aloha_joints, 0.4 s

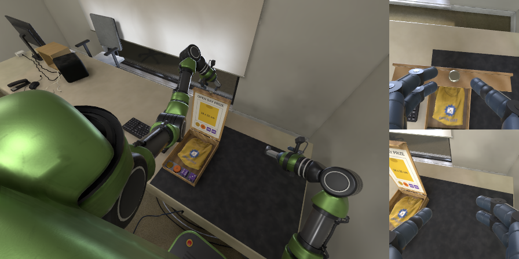R joints -8 8 126 52 -94 77, 564 -31 476, 69 33 -65, 43 -90 0, 62, tips 0 -40 145, 12 39 147, -12 39 147. L joints 23 48 68 47 -102 78, 761 409 462, 42 3 -91, 8 -100 0, 46, tips 0 32 146, 12 -31 147, -12 -31 147. Torso joints 778. Base. Head 35 52. Camera 97 45 1034, 50 36 -79, 58 -81 0
[0.409, 0.836, 1.178, 0.821, -1.778, 1.360, 0.36, 0.000, 0.032, 0.146, 0.012, -0.031, 0.147, -0.012, -0.031, 0.147, -0.142, 0.134, 2.205, 0.914, -1.649, 1.353, 0.49, 0.000, -0.040, 0.145, 0.012, 0.039, 0.147, -0.012, 0.039, 0.147, 0.778, 0.000, 0.000, 0.000, 0.619, 0.900]

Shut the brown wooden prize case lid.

[0.407, 0.829, 1.169, 0.818, -1.766, 1.349, 0.37, 0.000, 0.032, 0.146, 0.012, -0.031, 0.147, -0.012, -0.031, 0.147, -0.142, 0.134, 2.205, 0.914, -1.649, 1.353, 0.49, 0.000, -0.040, 0.146, 0.012, 0.039, 0.147, -0.012, 0.039, 0.147, 0.778, 0.000, 0.000, 0.000, 0.616, 0.901]
